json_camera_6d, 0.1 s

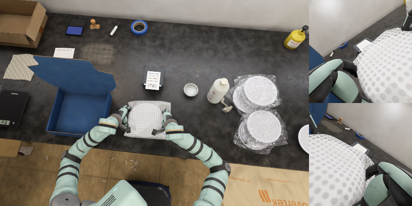R 39 90 1098, -25 33 91, 11 -92 36, 64, tips 6 0 104, 14 80 105, 3 74 105. L -130 75 1103, 26 37 89, -11 93 -36, 70, tips 13 2 104, 18 -80 105, 3 -80 105. Base. Camera 1185, 0 -37 -93
{"right": {"position": [0.039, 0.090, 1.098], "rotation": [-0.961, -0.196, -0.195, 0.115, -0.925, 0.362], "gripper": 0.064, "thumb": [0.006, 0.000, 0.104], "index": [0.014, 0.080, 0.105], "middle": [0.003, 0.074, 0.105]}, "left": {"position": [-0.130, 0.075, 1.103], "rotation": [0.959, 0.000, -0.284, -0.106, 0.928, -0.358], "gripper": 0.070, "thumb": [0.013, 0.002, 0.104], "index": [0.018, -0.080, 0.105], "middle": [0.003, -0.080, 0.105]}, "base": [0.000, 0.000, 0.000]}

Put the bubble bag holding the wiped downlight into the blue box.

{"right": {"position": [0.035, 0.091, 1.097], "rotation": [-0.962, -0.189, -0.197, 0.107, -0.926, 0.363], "gripper": 0.049, "thumb": [0.013, 0.003, 0.104], "index": [0.018, 0.076, 0.105], "middle": [0.003, 0.074, 0.105]}, "left": {"position": [-0.126, 0.076, 1.101], "rotation": [0.958, 0.001, -0.287, -0.109, 0.927, -0.358], "gripper": 0.055, "thumb": [0.023, -0.003, 0.105], "index": [0.021, -0.076, 0.105], "middle": [0.003, -0.080, 0.105]}, "base": [0.000, 0.009, 0.000]}
